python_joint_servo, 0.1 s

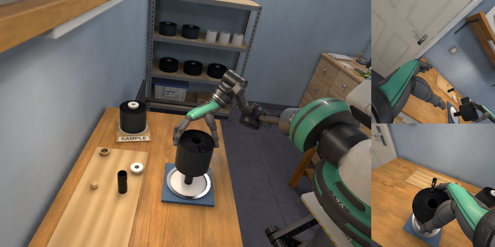R joints 25 59 14 132 -107 91 -126, 443 -255 187, 6 44 -89, 99 -16 -1, 96, tips 16 -14 122, 21 112 121, 4 109 125, -13 105 121, -28 102 104. L joints 12 29 46 129 92 -81 64, 419 304 268, 26 -96 -11, -96 -27 10, 96, tips 15 12 123, 21 -106 124, 4 -106 125, -13 -107 122, -28 -104 102. Torso joints 209. Base. Camera 663 275 639, -26 -79 -56, -97 23 12
right.servo_j([0.445, 1.030, 0.250, 2.312, -1.873, 1.581, -2.191])
right.gripper.move(0.096)
right.move_thumb(0.016, -0.014, 0.122)
right.move_index(0.021, 0.112, 0.121)
right.move_middle(0.004, 0.109, 0.125)
right.move_ring(-0.013, 0.105, 0.121)
right.move_little(-0.028, 0.102, 0.104)
left.servo_j([0.211, 0.504, 0.808, 2.259, 1.613, -1.416, 1.109])
left.gripper.move(0.096)
left.move_thumb(0.015, 0.012, 0.123)
left.move_index(0.021, -0.106, 0.124)
left.move_middle(0.004, -0.106, 0.125)
left.move_ring(-0.013, -0.107, 0.122)
left.move_little(-0.028, -0.104, 0.102)
torso.move(0.209)
base.move(0.000, 0.000, 0.000)

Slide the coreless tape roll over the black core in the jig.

right.servo_j([0.315, 0.981, 0.290, 2.340, -1.941, 1.534, -2.231])
right.gripper.move(0.094)
right.move_thumb(0.013, 0.003, 0.124)
right.move_index(0.020, 0.090, 0.127)
right.move_middle(0.005, 0.091, 0.127)
right.move_ring(-0.012, 0.096, 0.123)
